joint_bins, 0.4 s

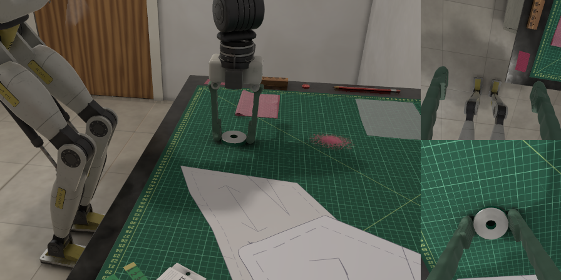R joints 113 35 -114 64 -63 7 32, 649 -409 21, 0 0 -100, 100 0 0, 53. L joints 136 4 -106 81 -78 19 166, 590 45 252, 0 0 -100, 0 -100 0, 124. Torso joints 435. Camera 724 -1155 423, -14 86 -49, 99 17 0

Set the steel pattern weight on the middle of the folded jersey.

136 119 125 134 124 131 141 89 128 128 128 128 128 128 128 255 128
